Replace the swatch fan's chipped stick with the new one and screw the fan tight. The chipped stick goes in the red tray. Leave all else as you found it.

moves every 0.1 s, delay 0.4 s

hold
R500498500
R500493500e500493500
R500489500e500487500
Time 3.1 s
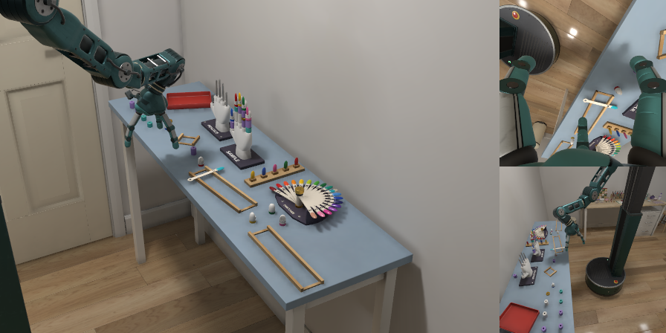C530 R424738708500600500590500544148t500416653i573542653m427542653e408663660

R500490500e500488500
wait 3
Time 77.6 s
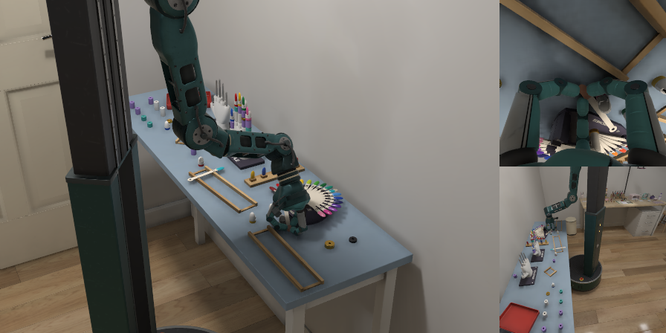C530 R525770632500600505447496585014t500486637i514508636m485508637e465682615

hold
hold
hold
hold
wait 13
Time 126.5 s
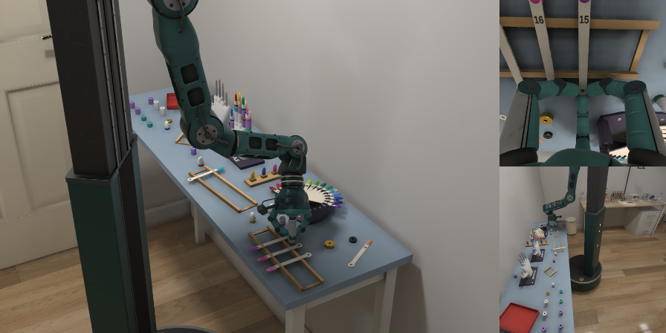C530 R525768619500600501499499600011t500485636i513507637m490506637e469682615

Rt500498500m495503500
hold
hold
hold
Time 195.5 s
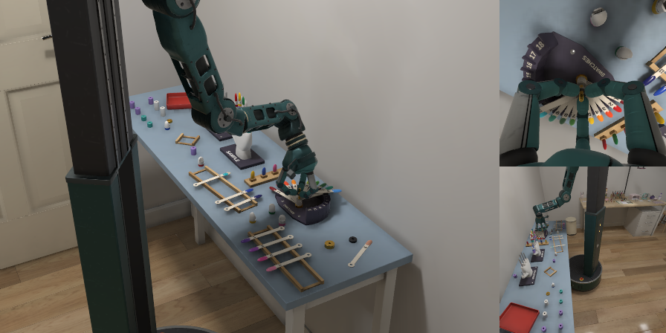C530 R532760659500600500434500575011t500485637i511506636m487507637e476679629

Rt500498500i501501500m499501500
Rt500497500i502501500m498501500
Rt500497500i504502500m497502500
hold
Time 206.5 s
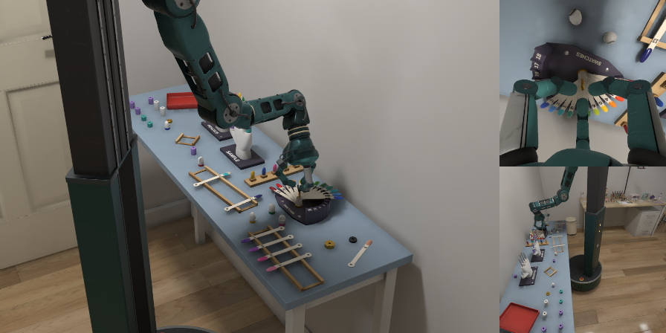C530 R533752659500600500462500593020t500482636i516509636m484509637e480677632

R431500492500470500500
R433502492500471501500
R439510493500473501500
R448519495501477501500
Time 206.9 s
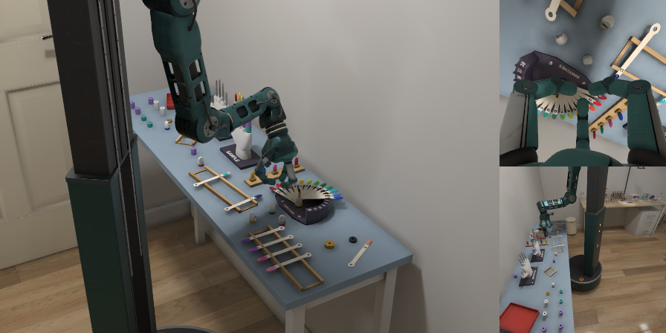C530 R514749657500600500439500579020t500482636i516509636m484509637e466682621

R467528497501485501500
R486531499
R496521500
R499508501500500501500
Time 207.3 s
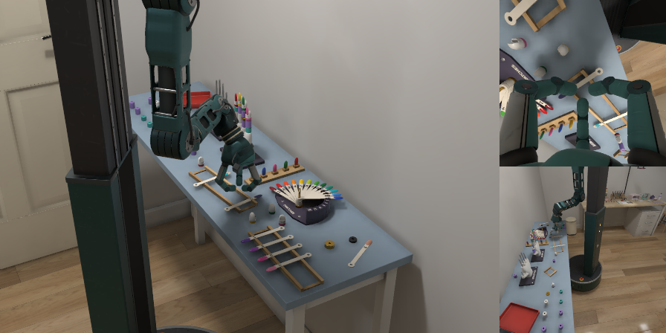C530 R487752653501600499412501547020t500482636i516509636m484509637e453682601

hold
hold
R501505499502499498500
R501511499503499497500
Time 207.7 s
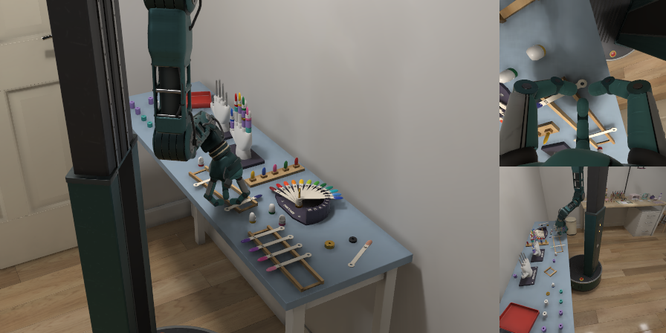C530 R481761652500600500408500539020t500482636i516509636m484509637e454682597

R500512500
R500510500501500499500
R500507500
R501505500
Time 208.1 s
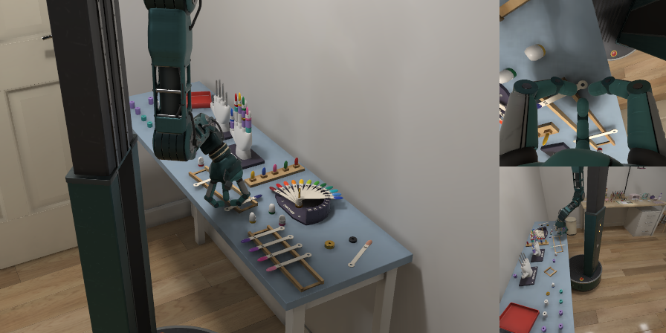C530 R481763652502600502408501538020t500482636i516509636m484509637e454682597

R502502502
R504500503
R506500505
R508500506
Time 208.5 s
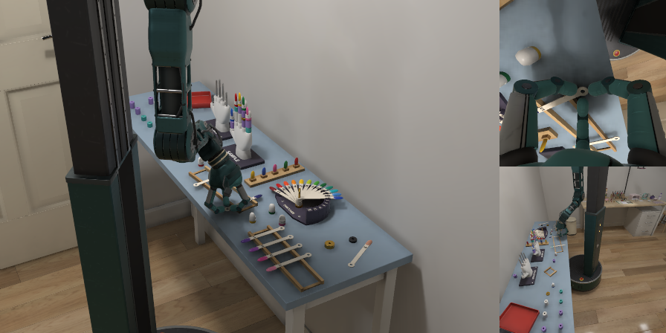C530 R481767652503600503408502538020t500482636i516509636m484509637e455682597

R509500506
R508500505499500500500
R506500504498500502500
R504500503498500503500
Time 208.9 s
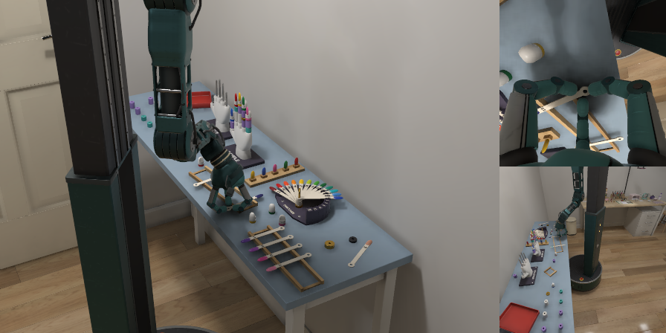C530 R483768654503600503408502538020t500482636i516509636m484509637e455682599

R502500502498500502500
hold
R500500500
Rt500503500i498499500m503498500
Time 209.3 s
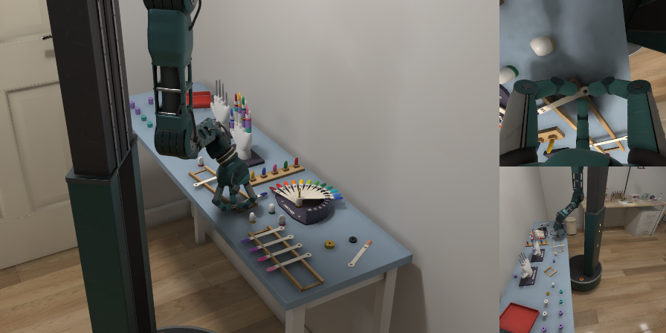C530 R486768656501600501408501538020t500482636i516509636m484509637e455683603

Rt500506500i496498500m505497500
hold
Rt500505500i496498500m505497499
Rt500500499i499500500m502499499
Rt500501498i499499499m502499498
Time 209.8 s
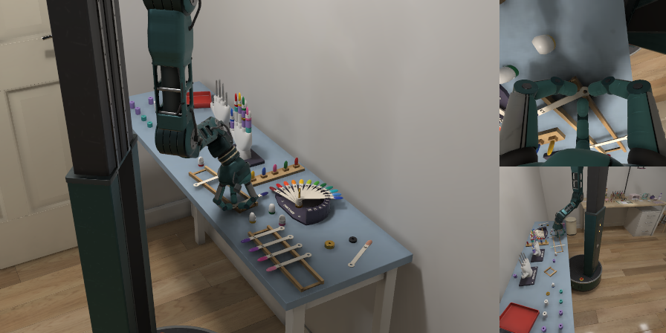C530 R486768656500600500408500538019t500482636i516509636m484509637e455683604

hold
Rt500501499
hold
hold
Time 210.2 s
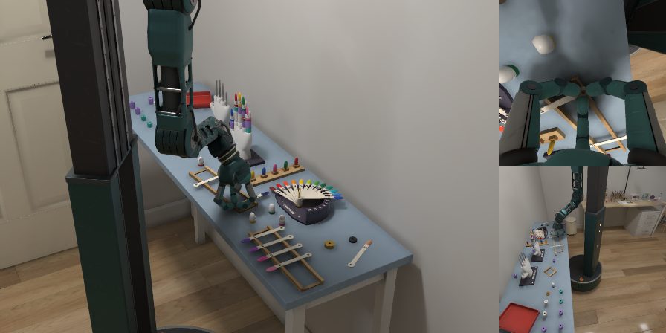C530 R486767656500600500408500538013t500486638i513508637m487507638e455683604

R499494500
R500485500
R501472500
R505463500500503500500
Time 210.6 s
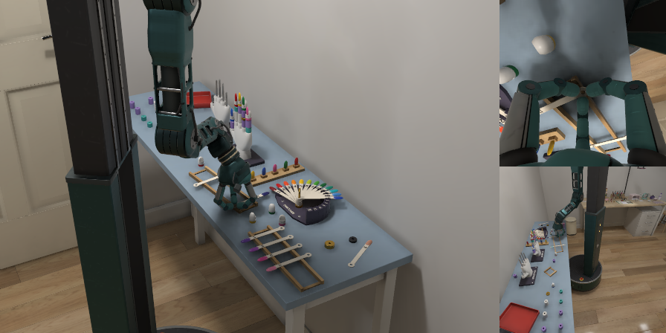C530 R486768656500600500408500538013t500485636i513507636m487507637e455683604

R522465501500513500500
R542473502500523500500
R557485503500530500500
R565496503499534500500
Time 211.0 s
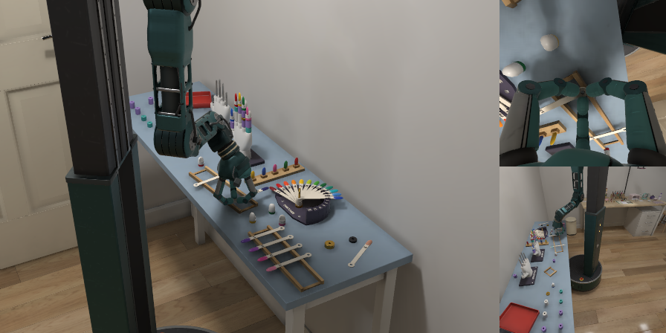C530 R487761656500600500408500538013t500485637i513507636m487507637e454683602

R567500503499536500500
R564500503500534500500
R551502502500527499500
R535504500499519499500
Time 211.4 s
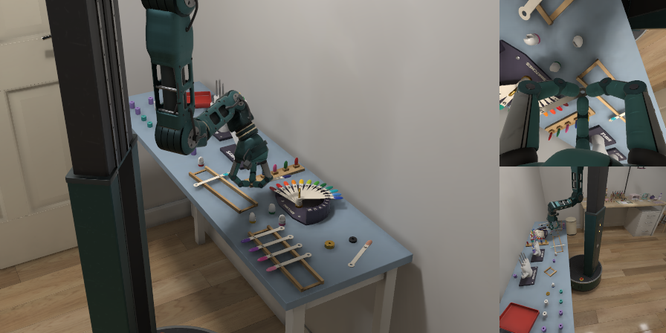C530 R499750657500600501419500559013t500485637i513507636m487507637e457683611

R518503500499510499500
hold
hold
R499499500500500500500
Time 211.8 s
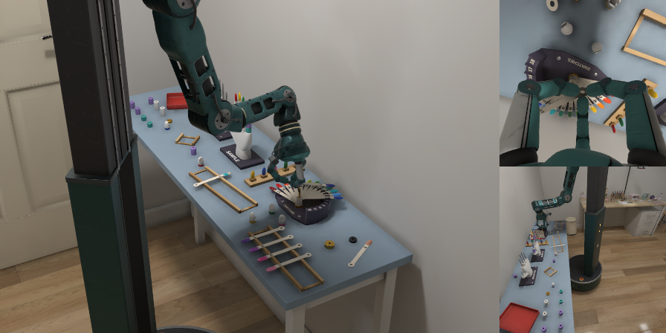C530 R526749659499600501458499591013t500485637i513507636m487507637e476679629

hold
hold
R500503500500502500500
R500505500500503500500
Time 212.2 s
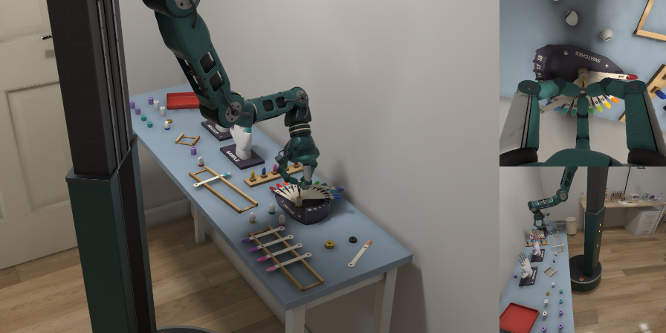C530 R533751659500600500470500595013t500485637i513507636m487507637e481677632

R500506500500503500500
R500506500
R500506500
R500507500
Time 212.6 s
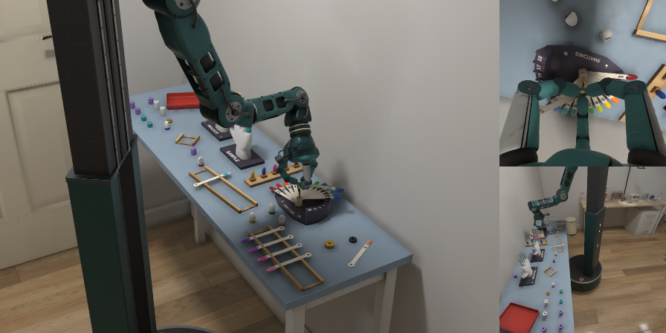C530 R533751659500600500471500596013t500485637i513507636m487507637e481676632

R500509500
R500510500
R500513500
R500515500
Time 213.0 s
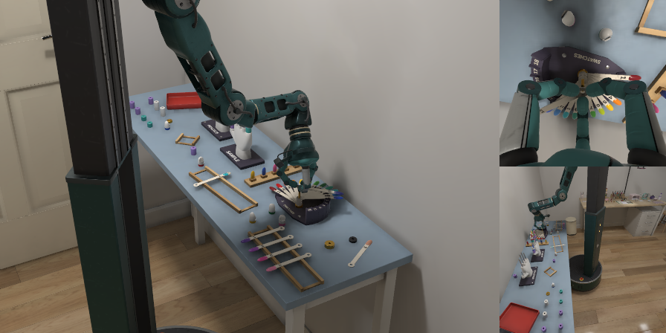C530 R533754659500600500474500597013t500485637i513507636m487507637e482676633

R500511500
R500506500m501499499
Rt500501500m501500500
R500501500t500499500i501500500m499500500
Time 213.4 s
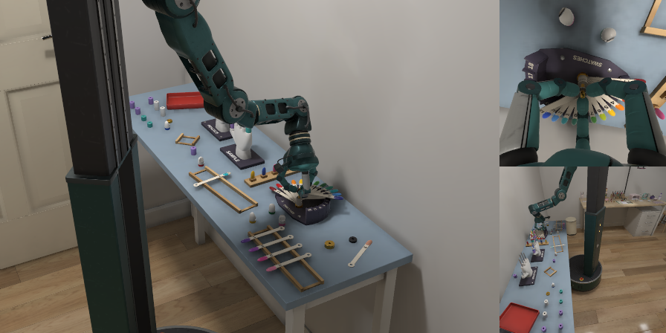C530 R533758659500600500474500596013t500485637i513507636m487507637e484675635

Rt500498500i501501500m499501500
Rt500497500i502501500m498501500
Rt500497500i503502500m497502500
hold
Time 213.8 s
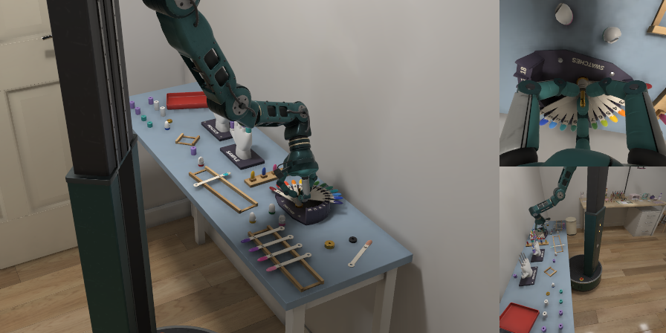C530 R533762659500600500474500596013t500485637i513507636m487507637e485674636

hold
hold
hold
R500495500
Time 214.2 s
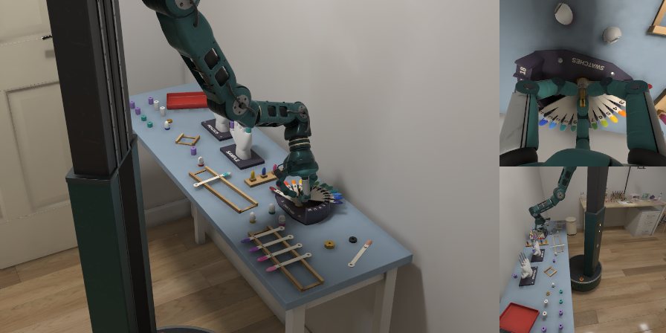C530 R533762659500600500474500596017t500483637i514508636m486508637e485674636

R500489500
R500482500
R500478500
R500480499
R500484499501503500500
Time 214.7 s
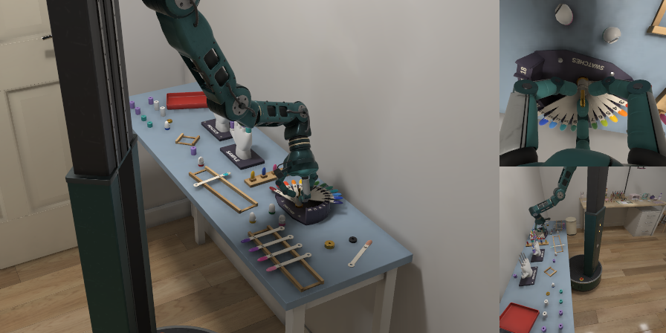C530 R533761659500600500474500596020t500482637i516509636m484509637e485674636

R498489495505517500500
R496494491510534500500
R495498488513544499500
R494500487515548497500
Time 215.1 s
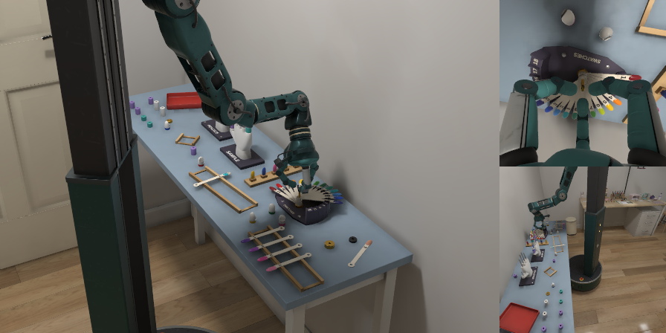C530 R533753659500600500474500596020t500482637i516509636m484509637e482676633

R493500487514550495500
R492500488512550493500
R493500489507550494500
R493500489503551497500
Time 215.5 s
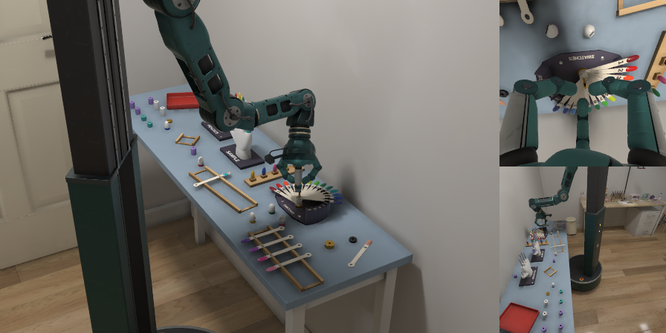C530 R532749656503599512517487598020t500482637i516509636m484509637e480678627

R495500490500551502500
R496500490499551506500
R496500489500551510500
R496500488502551513500
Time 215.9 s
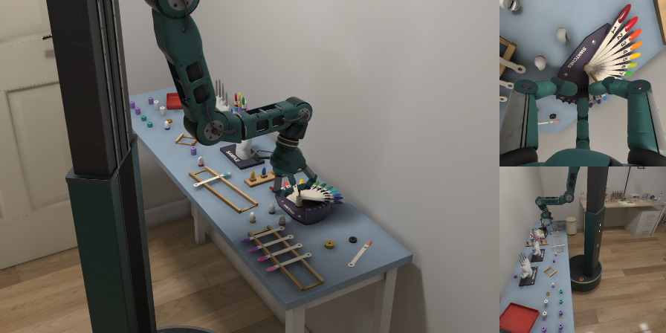C530 R529749651525595519576468557020t500482637i516509636m484509637e471681618

R496500488504550512500
R496500487505550509500
R495500487506551506500
R494500488506551504500
